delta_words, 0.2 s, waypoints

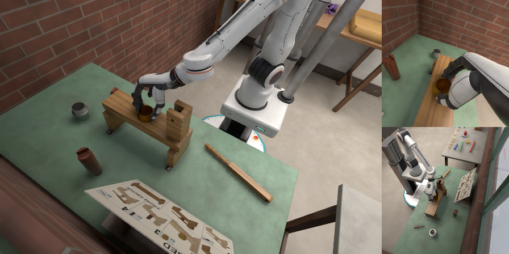R -114 569 487, -22 95 -23, -79 -3 61, 48, tips 22 31 176, 33 100 178, 9 99 177, -15 61 80, -31 60 72. Base. Camera 757, 9 80 59, 99 -11 0

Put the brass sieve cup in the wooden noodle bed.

R right 1 tipaway 0 close 12t500499500r500500500l501500500 B500500500
